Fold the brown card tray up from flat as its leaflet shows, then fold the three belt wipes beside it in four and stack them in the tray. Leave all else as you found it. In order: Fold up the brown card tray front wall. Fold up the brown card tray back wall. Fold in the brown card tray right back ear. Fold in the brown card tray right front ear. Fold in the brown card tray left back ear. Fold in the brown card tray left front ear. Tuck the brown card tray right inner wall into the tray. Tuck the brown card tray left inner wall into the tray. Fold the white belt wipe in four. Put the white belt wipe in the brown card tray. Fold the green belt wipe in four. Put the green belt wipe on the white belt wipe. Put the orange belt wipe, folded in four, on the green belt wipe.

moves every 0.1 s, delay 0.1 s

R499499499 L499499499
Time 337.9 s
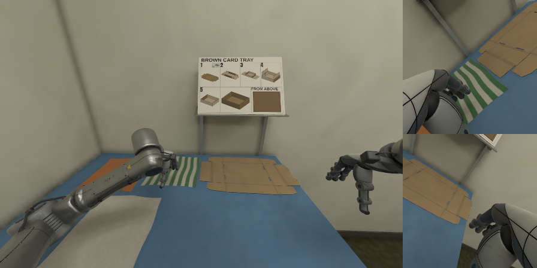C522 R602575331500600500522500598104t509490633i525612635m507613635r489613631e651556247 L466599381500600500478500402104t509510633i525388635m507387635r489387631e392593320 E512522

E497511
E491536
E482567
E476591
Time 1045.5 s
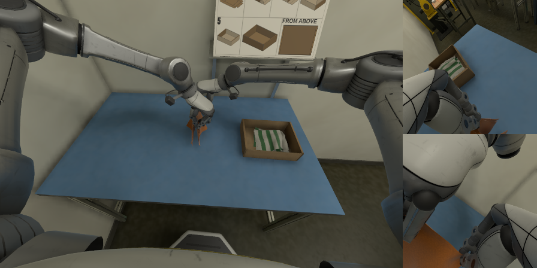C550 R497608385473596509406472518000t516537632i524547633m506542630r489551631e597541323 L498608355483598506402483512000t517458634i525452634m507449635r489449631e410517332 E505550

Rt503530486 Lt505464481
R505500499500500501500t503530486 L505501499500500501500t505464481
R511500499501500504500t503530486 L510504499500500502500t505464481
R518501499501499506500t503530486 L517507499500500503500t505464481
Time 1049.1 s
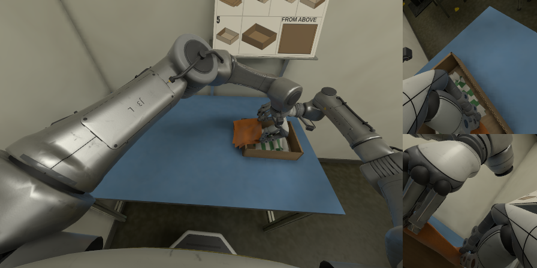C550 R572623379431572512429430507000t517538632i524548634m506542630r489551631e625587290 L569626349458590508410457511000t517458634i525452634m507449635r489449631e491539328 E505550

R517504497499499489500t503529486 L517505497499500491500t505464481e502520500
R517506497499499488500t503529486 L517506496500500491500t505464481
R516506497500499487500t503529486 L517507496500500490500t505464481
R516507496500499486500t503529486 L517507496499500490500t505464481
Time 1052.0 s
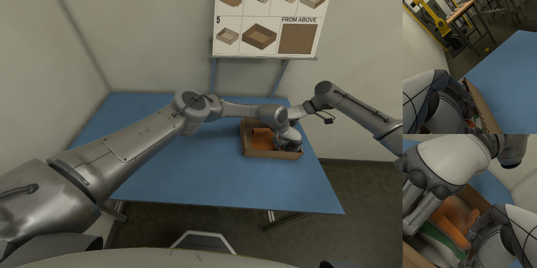C550 R598639376493599509400493505029t515528634i525574635m506574635r489573631e633573288 L594641346504600503401504512032t515474634i525426635m506425635r489425631e489566326 E505550

R500497499m500498500 L499497499
R499496499i500499500 L498496499
R498494498 L498494498
R499492498 L498492498
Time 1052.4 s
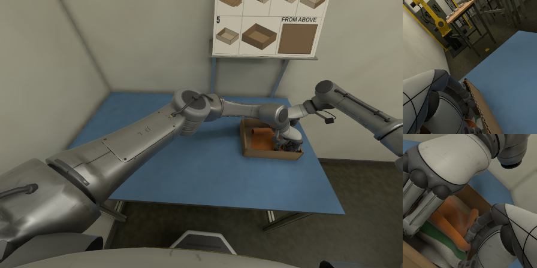C550 R598637375493599509400493505028t515528634i525572635m506572635r489573631e634572288 L594640346504600503401504512032t515474634i525426635m506425635r489425631e489565326 E505550

R499490499 L499490499
R499488499 L499488499
R499486499 L499485498
R500484500 L498483497
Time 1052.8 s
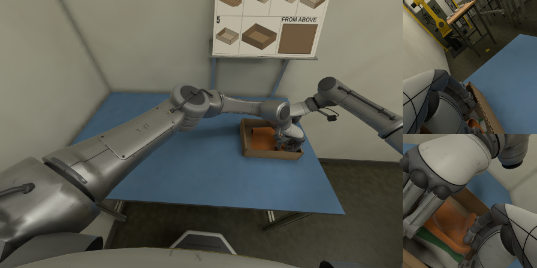C550 R598633375493599509400493505028t515528634i525572635m506572635r489573631e634570287 L594636346504600503401504512032t515474634i525426635m506425635r489425631e488561328 E505550

R501481500 L497481496
R501480500 L496479496
R501484498499502500500 L492478495
R501489496499504501500e503493498 L486477497
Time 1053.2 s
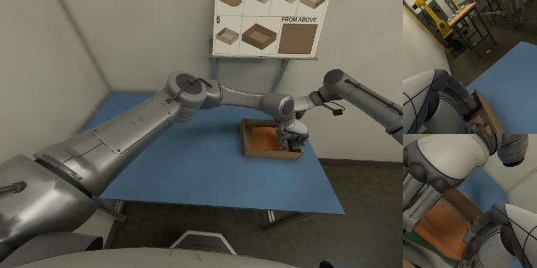C550 R599626376493599509400493507028t515528634i525572635m506572635r489573631e636567287 L593627344504600504401504512032t515474634i525425635m506425635r489425631e486554330 E505550

R501490495498507501500 L477474500499499500500
R502489495498509502500 L468472502499498500500
R503488493498509502500 L460475503499497499500
R504487493498509502500 L456480505498496499500
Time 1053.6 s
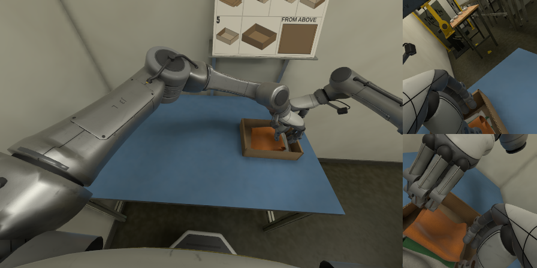C550 R600622374492599507402491518028t515528634i525572635m506572635r489573631e639564283 L581617345505600504401505509032t515474634i525425635m506425635r489425631e472541337 E505550

R503487493497510502500 L455483506498496499500
R503489494497510502500 L455483506498496500500
R503491495498507501500 L455484506497496500500
R501493496499505501500 L454485506498496499500
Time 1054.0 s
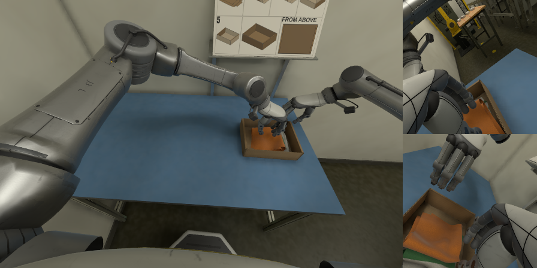C550 R602617371490599504406489532028t515528634i525572635m506572635r489573631e642561278 L562610348507600501400506503032t515474634i525425635m506425635r489425631e454532340 E505550

L453488506498495499500
R499497498500501500500 L452490506499494498500
L452492506499493498500
R499499499 L452493506500493498500
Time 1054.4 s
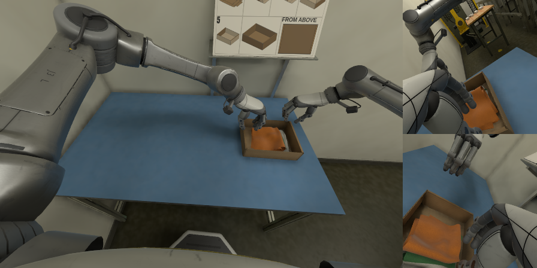C550 R603616371490599504407489534028t515528634i525572635m506572635r489573631e643560277 L543605351510599501401510494032t515474634i525425635m506425635r489425631e434525340 E505550

L453494506500493498500
L454494506500494498500
L462495504500495498500
L473496502499496499500
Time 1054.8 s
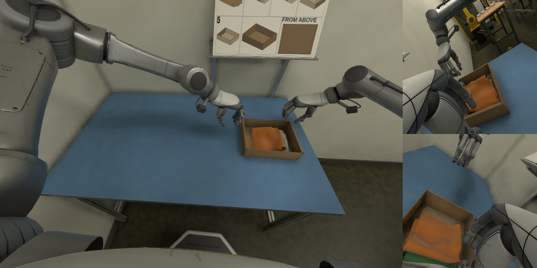C550 R603617371490599504407489534028t515528634i525572635m506572635r489573631e643560277 L525603354514599503402514485032t515474634i525425635m506425635r489425631e416522335 E505550

L486498501499498500500
hold
L499500499
hold
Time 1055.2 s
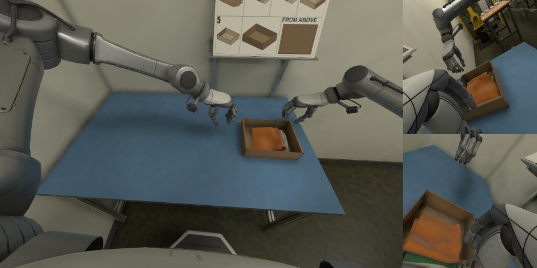C550 R603617371490599504407489534028t515528634i525572635m506572635r489573631e643560277 L521602355514599502402514483032t515474634i525425635m506425635r489425631e412522334 E505550

hold
hold
R498498499 L498499499
R498498500 L497499499
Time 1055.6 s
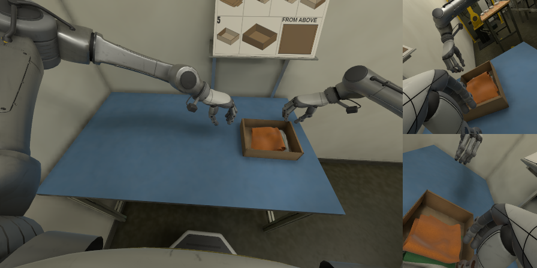C550 R603617371490599504407489534028t515528634i525572635m506572635r489573631e643560277 L521602355514599502402514483032t515474634i525425635m506425635r489425631e412522334 E505550

hold
R498498499
hold
hold
Rt500499500i500502501
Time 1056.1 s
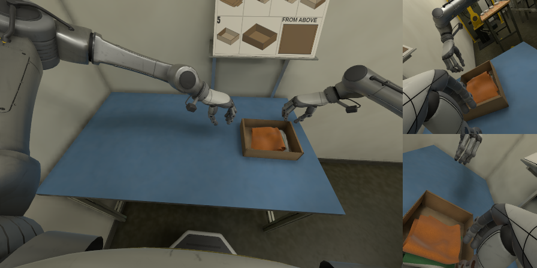C550 R602616371490599504407489534028t515528634i525572635m506572635r489573631e643560278 L520602355514599502402514483032t515474634i525425635m506425635r489425631e412522334 E505550

Rt499492502i499511503m500492494r500496498
Rt496479502i496525502m499478477r499480486
Rt495470500i494530499m500476459r500470465
Rt496471497i493527496m501486457r501478453
Rm501497472r501491461
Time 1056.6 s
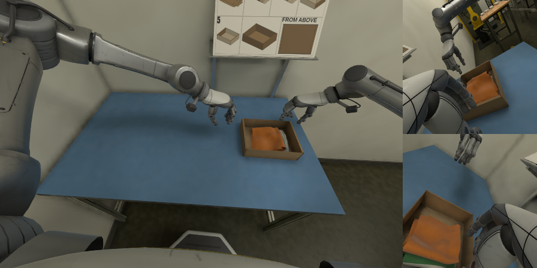C550 R602616371490599504407489534056t511503636i520602637m506547600r488546604e643560278 L520602355514599502402514483032t515474634i525425635m506425635r489425631e412522334 E505550

Rm501500488
Rm500500496r501499492
Rr500501495
hold
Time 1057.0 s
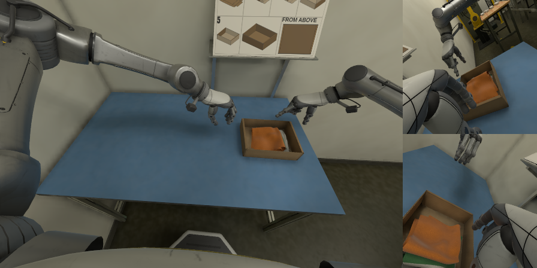C550 R602616371490599504407489534073t509490633i517612634m507547581r489542574e643560278 L520602355514599502402514483032t515474634i525425635m506425635r489425631e412522334 E505550

hold
R495499497500504500500t501505500i500492501
R491500496500508500500t501508500i499488501
R487500494500511500500t501510501i499487501 L499499499
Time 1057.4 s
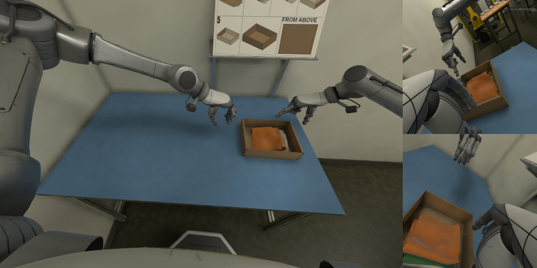C550 R601616371490599504408489538067t509494634i517607635m506547580r489543571e644560276 L520603355514599502402514483032t515474634i525425635m506425635r489425631e412522334 E505550

R484500493500514500500t502510500i500490500
R482500492500515500500t502511500i500490500
R481500492500516500500t502510500i500490500
R481500492501516500500t502510500i500490500e505492490
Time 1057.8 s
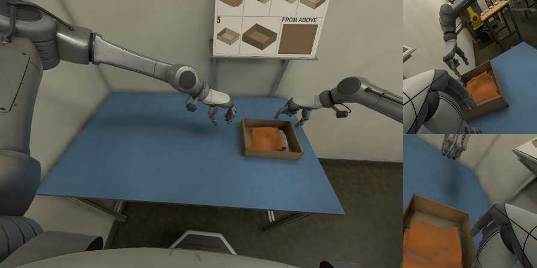C550 R595617368491599505418490556046t511507634i516592635m506547580r489543571e647557270 L520602355514599502402514483032t515474634i525425635m506425635r489425631e412522334 E505550

R482501492501515500500t502510500i500489500e503494494
R482501492501515500500t502510500i500489500
R481501492500515500500t501509500i500489500
R481501492500515500500t501507500i500495500
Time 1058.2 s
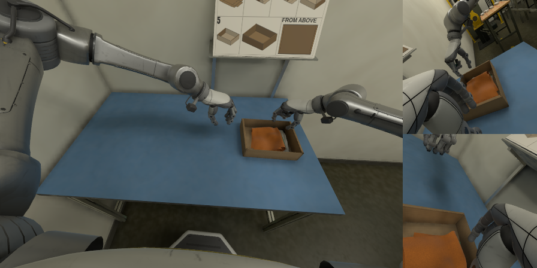C550 R587618366493599507433490573027t513519634i516578636m506547580r489543571e649556267 L521603355514599502402514483032t515474634i525425635m506425635r489425631e412522335 E505550

R480502494500516500500t501507500i500494500
R480504495500516500500i500498500
R481505496501516500500t500507499i501488498m500500499r500500499
R481505496501515500500t500499500i500498500m500501500r501500500
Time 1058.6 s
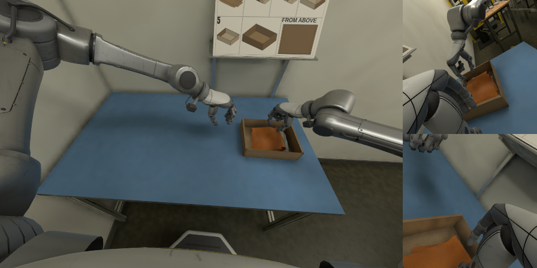C550 R579620364495600508452491587016t515527634i517572636m507547580r489543571e647565267 L521603355514599502402514483032t515474634i525425635m506425635r489425631e412522335 E505550

R480506496500515500500t500501500r501500500
R480506496500516500500t500502500i500499500r500500501
R480505497500516499500t501515496i502485495m500500497r499500498
R481506496499515499500t500501501i499501500m500499500r499500500
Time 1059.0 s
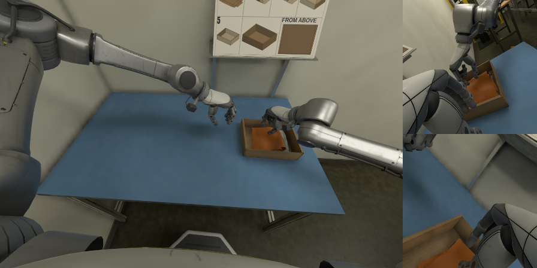C550 R572622362497600509474490596011t515530634i517568635m507548580r490543571e642577271 L521603355514599502402514483032t515474634i525425635m506425635r489425631e412522335 E505550

R481508496499514499500t500498501
R484513496500512499500m500500502r500500501
R487518496500509500500
R491522497e489518503
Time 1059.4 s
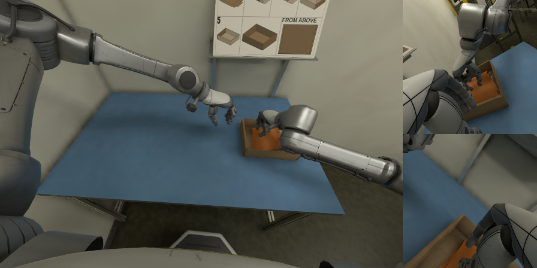C550 R565627361499600509493491599011t515531634i516569635m507547580r489543571e636588275 L521603355514599502402514483032t515474634i525425635m506425635r489425631e412522334 E505550

R494525497i500501500e493514500
R497525498
R498525498
R498520498
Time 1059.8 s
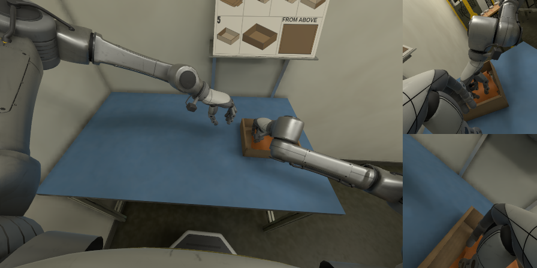C550 R563637361499600509495491599011t515531634i516570635m507547581r489543571e633593274 L521602355514599502402514483032t515474634i525425635m506425635r489425631e412522334 E505550

R499513499
R499506499
hold
hold
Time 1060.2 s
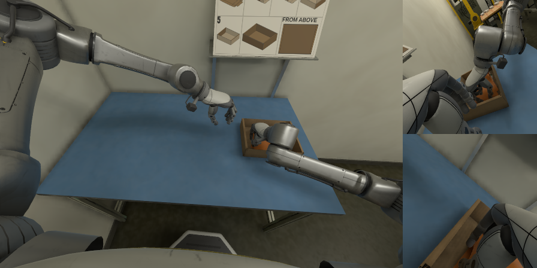C550 R562643360499600509495491599011t515531634i516570635m507547581r489543571e632596273 L521602355514599502402514483032t515474634i525425635m506425635r489425631e412522334 E505550

hold
hold
R500499499
R501499500
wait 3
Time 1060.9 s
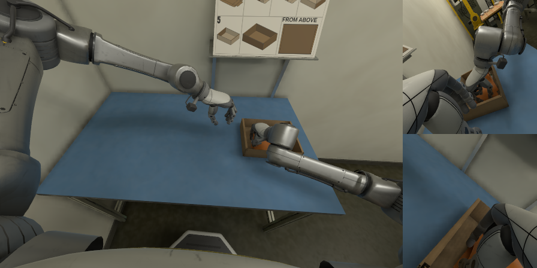C550 R563643361499600509495491599011t515531634i516570635m507547581r489543571e633596272 L521602355514599502402514483032t515474634i525425635m506425635r489425631e412522334 E505550

R499502500
R498505500
R498505499
R499503499
R499502499
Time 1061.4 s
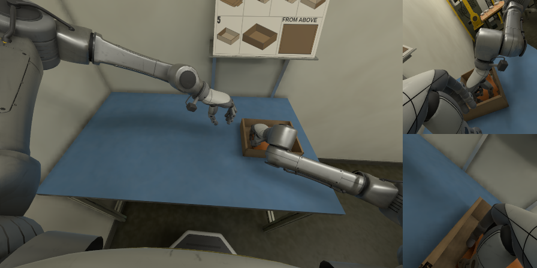C550 R563645361499600509495491599011t515531634i516570635m507547581r489543571e632597272 L521602355514599502402514483032t515474634i525425635m506425635r489425631e412522334 E505550

R499502499
hold
Rt500499501
hold
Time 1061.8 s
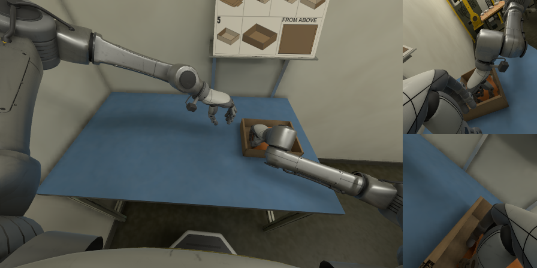C550 R563645361499600509495491599011t515531634i516570635m507547581r489543571e632597272 L521602355514599502402514483032t515474634i525425635m506425635r489425631e412522335 E505550

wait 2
R500501498t500498500
R500501497
R500501496500500499500
R500501494499500499500
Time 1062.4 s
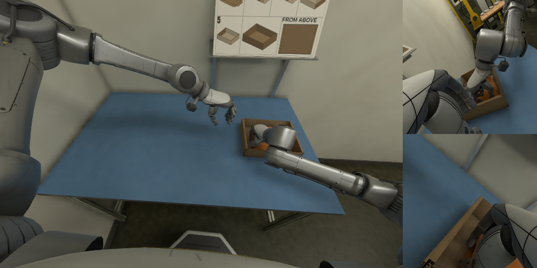C550 R563645360499600509495491599010t516532634i516570635m507547581r489543571e632597272 L521602355514599502402514483032t515474634i525425635m506425635r489425631e412522335 E505550

R500501493t499496501
R500501494499500500500
R501501494t499495501
R501501494499500500500
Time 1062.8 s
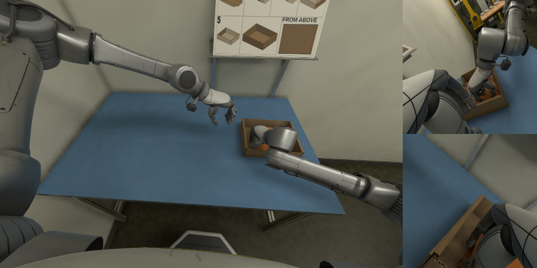C550 R563645358499600507495493600010t516532634i516570635m507547581r489543571e633597271 L521602355514599502402514483032t515474634i525425635m506425635r489425631e412522335 E505550

R501501494t499495501
R502501494499501500500t499495501
R502501494t499494501
R501501495499500500500
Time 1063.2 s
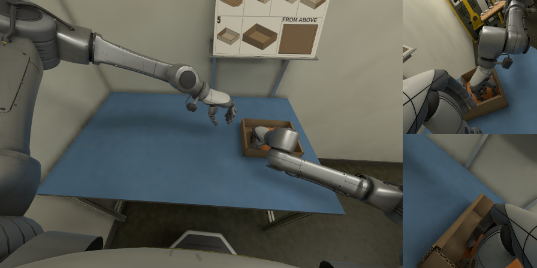C550 R563645356499600506495494600011t515531634i516570635m507547581r489543571e633597270 L521602355514599502402514483032t515474634i525425635m506425635r489425631e412522335 E505550

Rt499495501
hold
hold
Rt499496501
R500499499
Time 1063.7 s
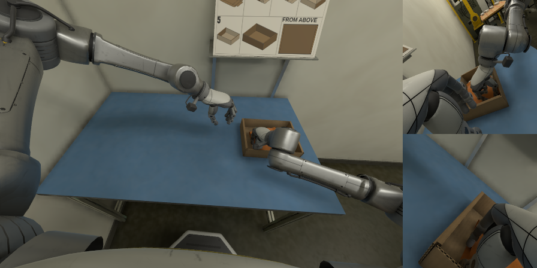C550 R564645356499600505495495600012t515530634i516570635m507547581r489543571e634596270 L521602355514599502402514483032t515474634i525425635m506425635r489425631e412522335 E505550

R500496499
R500492499
R500489500t500501500e502492505
R499484500t501503499
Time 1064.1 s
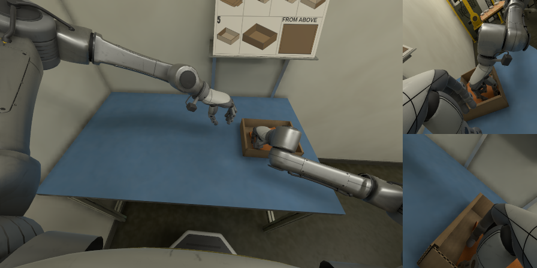C550 R564643356499600505495495600016t515527635i516570635m507547581r489543571e634594271 L521602355514599502402514483032t515474634i525425635m506425635r489425631e412522335 E505550

R499478501t501504499
R502470502
R504464502
R507462502
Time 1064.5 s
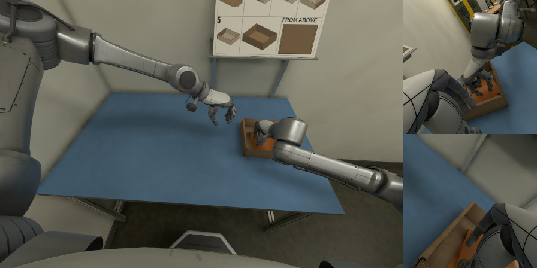C550 R565631357499600506495494600012t515530634i516570635m507547581r489543571e637588273 L521603355514599502402514483032t515474634i525425635m506425635r489425631e412522334 E505550

R510463502500499500500
R515468502500496500500e514470498
R519474502501492500500e516468491
R521482502501488500500
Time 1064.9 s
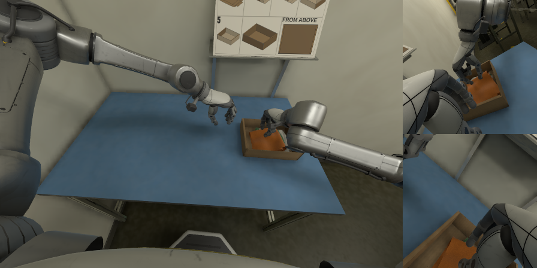C550 R571618358499600506489494599012t515531634i516570635m507547581r489543571e643576272 L521603355514599502402514483032t515474634i525425635m506425635r489425631e412522334 E505550

R522489503502485501500
R523493503502484501500
R524493503502484501500
R523493503502484501500
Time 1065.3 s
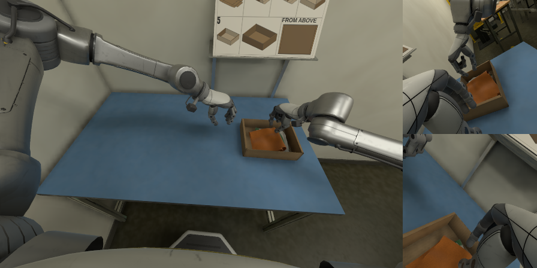C550 R581614360497600508466491594012t515531634i516570635m507547581r489543571e649564264 L521603355514599502402514483032t515474634i525425635m506425635r489425631e412522335 E505550

R523493503502484501500
R524492503502484501500
R524492504502484501500
R523493503501485501500
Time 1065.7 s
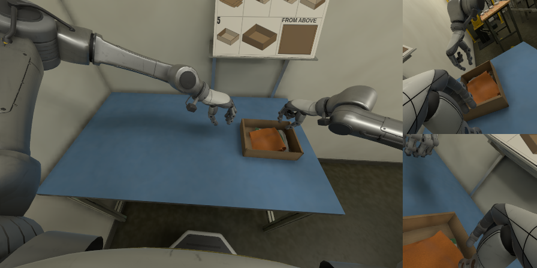C550 R591612361493599510445488583012t515531634i516570635m507547581r489543571e651553259 L521603355514599502402514483032t515474634i525425635m506425635r489425631e412522335 E505550

R522493503501485501500
R517493502501488501500
R511494501501491501500
R505497500
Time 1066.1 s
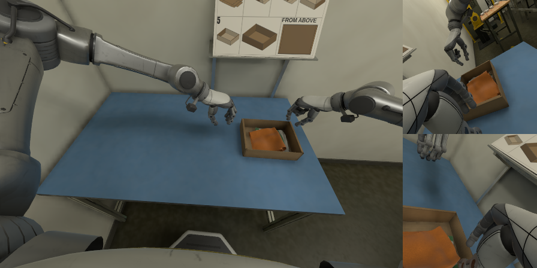C550 R599609363490599510431486571012t515531634i516570635m507547581r489543571e651548259 L520603355514599502402514483032t515474634i525425635m506425635r489425631e412522335 E505550

hold
R499499499500500499500
hold
hold
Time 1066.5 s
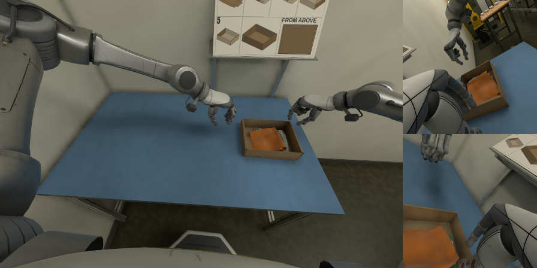C550 R599609363490599510430486570012t515531634i516570635m507547581r489543571e651548259 L520603355514599502402514483032t515474634i525425635m506425635r489425631e412522335 E505550

R500497495500499500500t500498500i500502500 L496498497t500501500i500499500m500499500r500499500
R502494492t499495500i500506500 L493497495500499500500t499505500i500495500m500495500r500495500
R503492488t499492500i500509500 L489495492500498500500t499508500i500492500m500492500r500492500
R504491485500499501500t498490500i499511500 L487494491500497500500t498510500i500490500m500490500r500490500
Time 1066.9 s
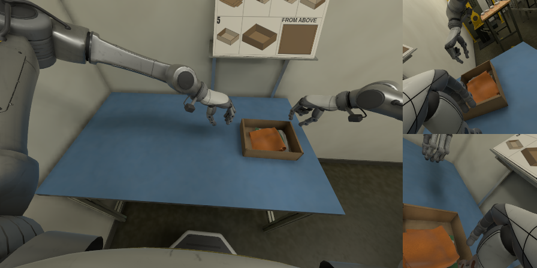C550 R600608360490599510430486570019t514526634i517576635m507547581r489543571e652546257 L518602353514599502403514481041t514478634i525421635m507420635r489420631e410519333 E505550

R505490484t498489500i499511500 L486493491500497500500t498510500i500489500m500489500r500489500
R505490484500498500500t498489500i500511500 L487494491500497500500t498511500i500489500m500489500r500489500e496483493
R505490485501498500500t498489500i500511500 L487494491t498511499i500489500m500489500r500489500e496482492
R505490485t498489500i500511500 L486495490500498500500t498511499i500490500m500490500r500490500
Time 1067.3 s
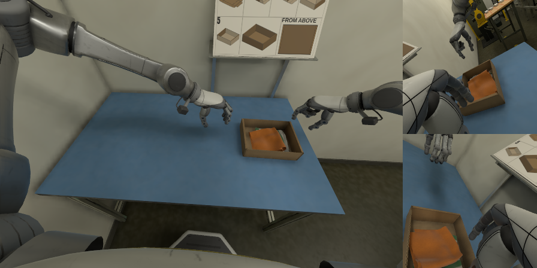C550 R603604354489599511428485568040t512512634i516590635m507547581r489543571e653541250 L513599350514599503404514478069t512491634i525406635m507406636r489406632e407511330 E505550

R505490484500499501500t498489500i500510500 L486495490500497500500t498511500i500490500m500490500r500490500
R504489484t498489499i500510500 L486494491500497500500t498511500i500490500m500490500r500490500
R505490485500498500500t498490499i500510500 L486494491500498500500t498510500i500491500m500489500r500490500
R505490485t498490499i500510499 L486494491500498500500t499508499i500492500m500491500r500491500
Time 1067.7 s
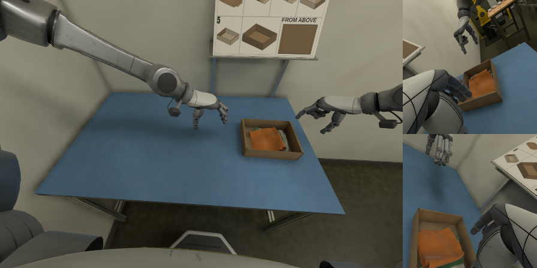C550 R606600348488599511427484566061t510498634i516605636m507547581r489543571e653535244 L507597347514599504405514474097t509506634i525393636m507393636r489392632e404505326 E505550

R504490485500499501500t499492499i501508499 L486494491500497501500i500495499
R505490484500499501500 L486494491500497501500
R506490484500498500500i500501500 L487494491500498500500
R505490484t500499500 L487494491500498500500
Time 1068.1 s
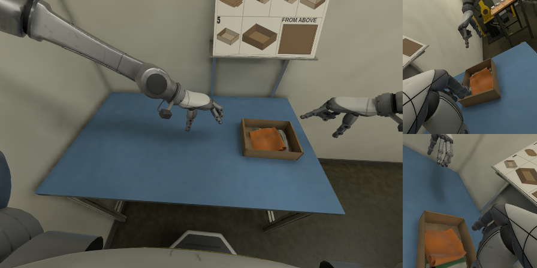C550 R608596341487599512426483565072t509491633i517611635m507547581r489543571e653528238 L501595343514599505406514470104t509510633i525392636m507388636r489387632e401499321 E505550

R504490485500499501500 L486495491500497500500
R505490485500499501500 L487495491
R504492487 L489495493500498501500
R502495491499499500500 L492497495
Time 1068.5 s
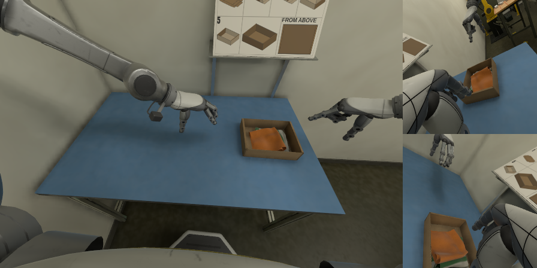C550 R610592336487598512425482564073t509490633i516612634m507547581r489543571e651522233 L496593340513599505407514467104t509510633i525392636m507388636r489387632e400494317 E505550

R501497496 L496498497
hold
R499499499
hold
